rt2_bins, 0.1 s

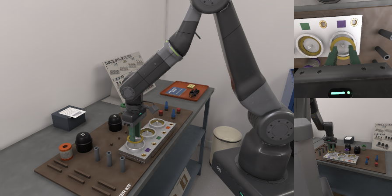R 444 -263 79, 0 0 -100, 71 71 0, 28. Base. Camera 615 435 543, -28 -88 -38, -95 30 0

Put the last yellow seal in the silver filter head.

0 128 128 127 128 128 128 184 128 128 128
